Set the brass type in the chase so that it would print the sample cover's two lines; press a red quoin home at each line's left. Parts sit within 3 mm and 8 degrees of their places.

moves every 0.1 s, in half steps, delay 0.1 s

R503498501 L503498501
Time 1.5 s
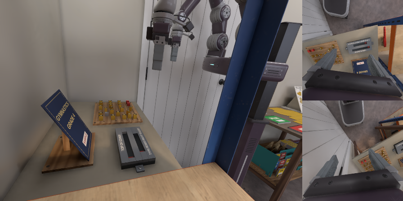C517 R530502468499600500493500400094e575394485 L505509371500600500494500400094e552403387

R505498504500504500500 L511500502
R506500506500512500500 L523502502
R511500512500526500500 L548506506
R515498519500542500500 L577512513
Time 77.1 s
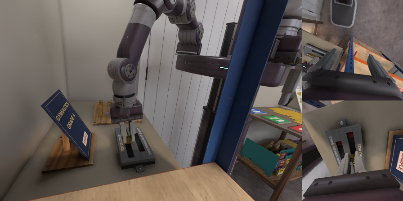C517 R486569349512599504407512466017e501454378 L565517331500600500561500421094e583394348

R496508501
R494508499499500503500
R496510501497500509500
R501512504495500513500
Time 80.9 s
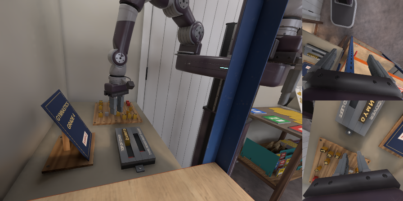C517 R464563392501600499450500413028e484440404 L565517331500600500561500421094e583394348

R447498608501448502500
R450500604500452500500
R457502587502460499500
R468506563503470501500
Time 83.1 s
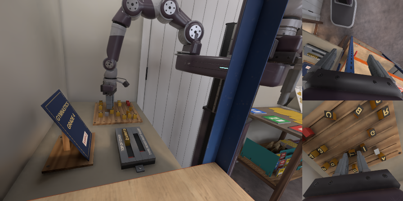C517 R448572425500600500502500400028e471449429 L564517331500600500561500421094e582394348

R503500501500500500482
hold
hold
hold
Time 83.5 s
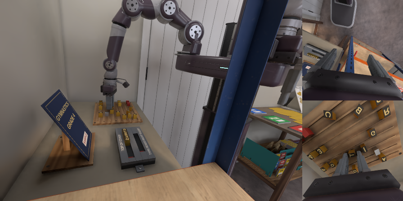C517 R448573425500600500502500400028e471450429 L564517331500600500561500421094e582394348

hold
hold
hold
hold
R503486501
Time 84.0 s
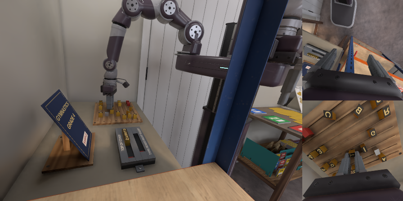C517 R448573425500600500502500400017e471450429 L564517331500600500561500421094e582394348

R503472501
R502460499
R504456495500496500500
R513464479500486500500
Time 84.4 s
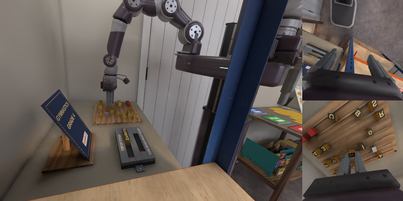C517 R448566425500600500502500400017e472445429 L564517331500600500561500421094e582394348

R522478461501472497500
R536490435501454497500
R546496411499440496500
R553498399498432494500
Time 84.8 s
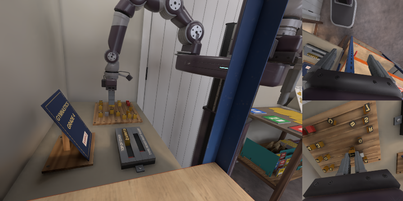C517 R453563414501600501529501404017e476440422 L564517331500600500561500421094e582394348

R556498394498426494500
R557498391498424494500
R557498389496424493500
R556498390494424492500
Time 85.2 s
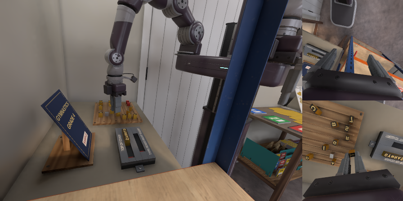C517 R465563390504600503575499434017e483441404 L565517331500600500561500421094e582394348

R557498391494424492500
R556498390494424492500
R556498390494424492500
R553500396492428491500
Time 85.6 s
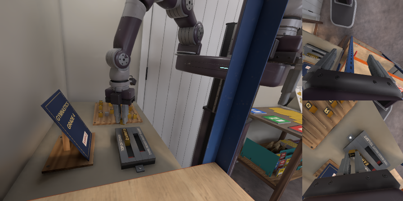C517 R477563366508600504599492487017e494443389 L565517331500600500561500421094e582394348

R548502407492436491500
R535506430494452494500
R523510455495468496500
R511510478496484498500
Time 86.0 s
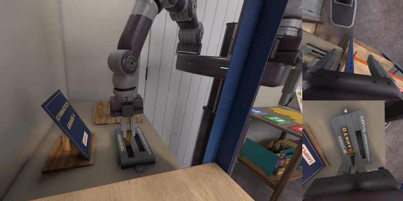C517 R486564348511599505595488529017e502450379 L565517331500600500561500421094e583394348

R503508493
hold
hold
hold
hold
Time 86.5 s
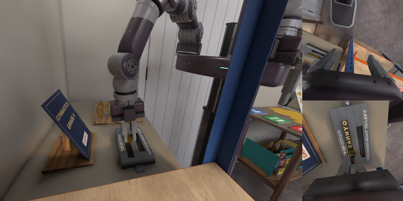C517 R487565346511599504593488533017e503452377 L565517331500600500561500421094e583394348

hold
R501498504
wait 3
R501502502
R500506500
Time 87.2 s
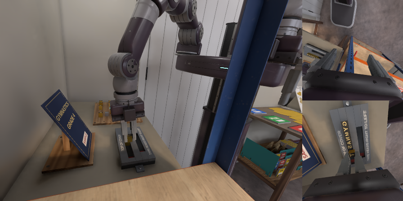C517 R487565346511599504594488533017e503452377 L565517331500600500561500421094e583394348

R498508501
R499508503
R499506503
R501506502
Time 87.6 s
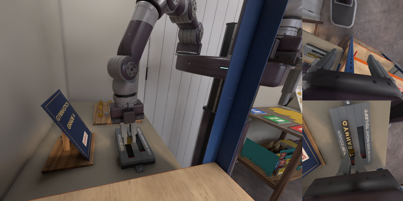C517 R487567346512599505593488533017e503454377 L565517331500600500561500421094e583394348

R501508502
R499508503
R499504503
R498500501
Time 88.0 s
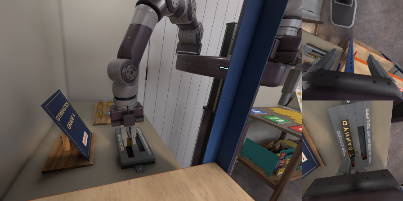C517 R487569346511599505593488533017e503456377 L565517331500600500561500421094e583394348

R496502501498498501500
R494502499498498504500
R496506501497500507500
R499506503495500511500
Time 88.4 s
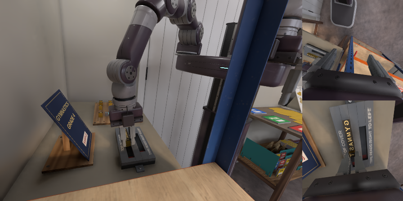C517 R486570346511599504593489534017e502456377 L565517331500600500561500421094e582394348

R499504503493500514500
R499502503495500513500
R501502504497500509500
R501502504
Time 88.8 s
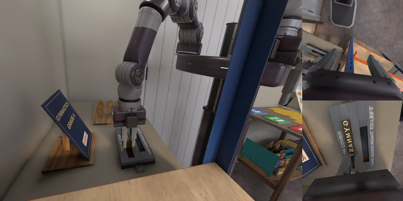C517 R486571346502600500594498534017e505455376 L565517331500600500561500421094e582394348

hold
hold
R501498502
hold
hold
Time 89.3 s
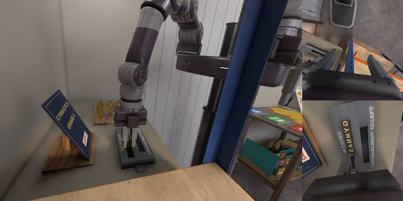C517 R486572346500600500594500534017e505454376 L565517331500600500561500421094e582394348

hold
R499498503498500501510
R499498503500500500506
R501498502500500500500
hold
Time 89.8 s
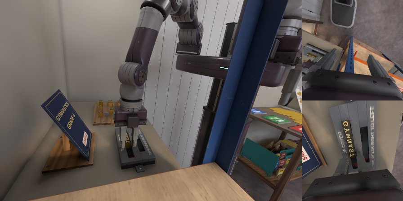C517 R486571346500600500594500534024e505454376 L565517331500600500561500421094e583394348

R502494503
R501482504
R499468506502502499500
R498460508502506499500
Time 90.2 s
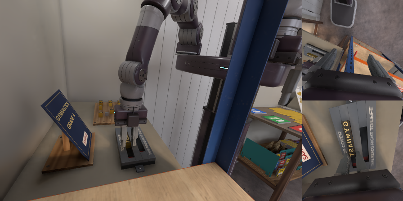C517 R486570346500600499594501534023e505453377 L565517331500600500561500421094e583394348

R495462513500516500505
R489478527500532500500
R483492538500548500500
R478498549500560500500
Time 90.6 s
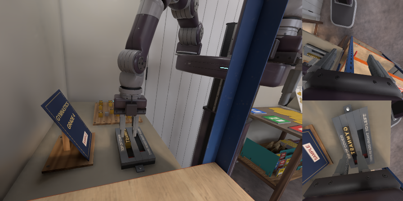C517 R485563350500600500598500521028e504446379 L565517331500600500561500421094e582394348

R475498556500568500500
R473498557500574500500
R473498557501574502500
R476500557503572501500
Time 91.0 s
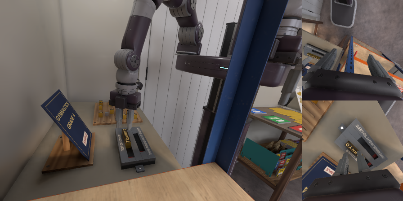C517 R479563361500600499595500470028e499443385 L565517331500600500561500421094e582394348

R476498557502572499500
R474498558500574500500
R473498557501574502500
R473498557501574502500
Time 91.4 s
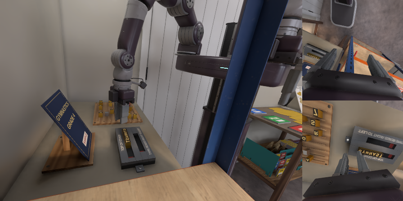C517 R473563373500600499565499424028e493441392 L565517331500600500561500421094e583394348

R476500557500572500500
R476498557502572499500
R473498557503574501500
R473498557501574502500
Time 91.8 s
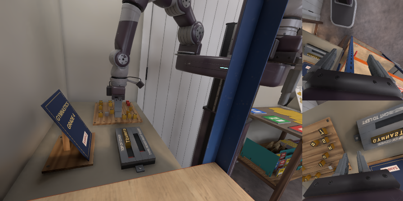C517 R467563386500600500514499401028e487441400 L565517331500600500561500421094e583394348

R475498556501572502500
R475498556500572500500
R475500556500572500500
R475500556503574501500
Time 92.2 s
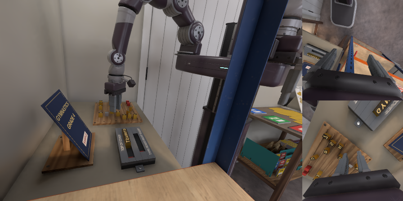C517 R461563398500600499458499409028e482440409 L565517331500600500561500421094e583394348

R475498556503572501500
R475498553501568502500
R480500545501560502500
R486506536500544500500
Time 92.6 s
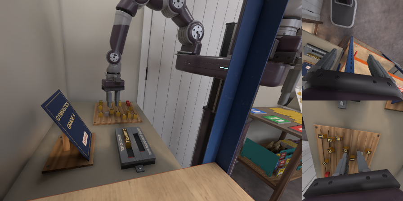C517 R455563410500600500417500444028e478440418 L564517331500600500561500421094e582394348

R491508523500528500500
R497508509501514502500
R499504503
hold
